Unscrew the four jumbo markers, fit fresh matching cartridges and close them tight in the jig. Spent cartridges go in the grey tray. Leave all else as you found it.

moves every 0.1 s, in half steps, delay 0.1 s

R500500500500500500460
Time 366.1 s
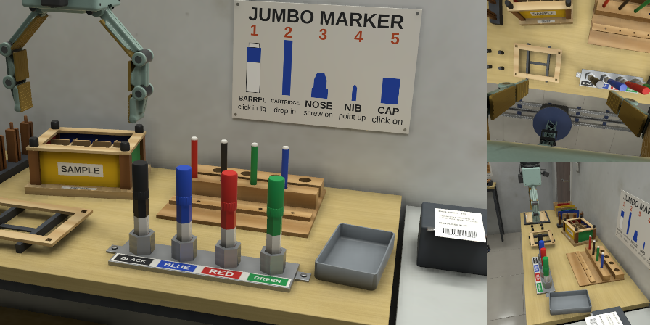C518 R440567501500600500597500474176e406402421

R504500500500514500460
R512502498500536500460
R520504499500556500460
R524504498500570500460
R525504496500576500460
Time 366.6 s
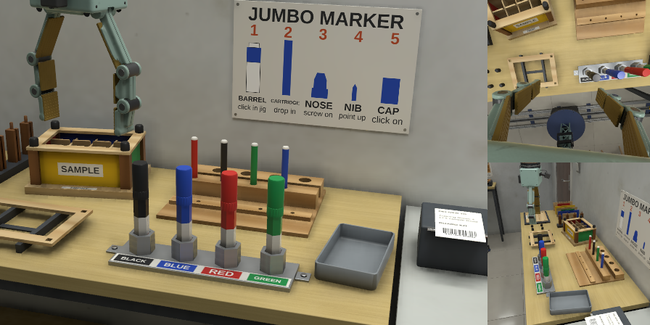C518 R443567500500600500584500445127e407403421

R527504495500576500460
R527504495500576500460
R526504497500578500460
R526504497499578498463
R528504496499578498500
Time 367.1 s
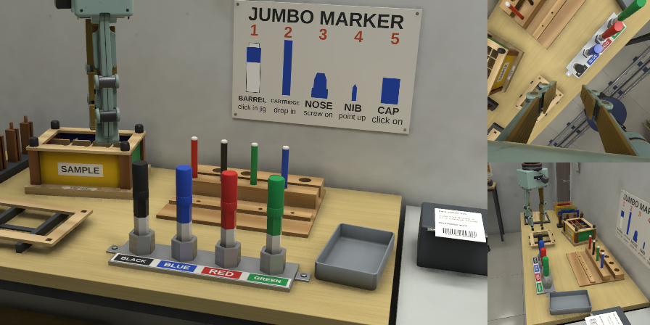C518 R450568499499600500524500403055e411404421

R527504495501578497500
R527504495502578499500
R523504497500576500500
R526506497500578500500
R525508496499578498500
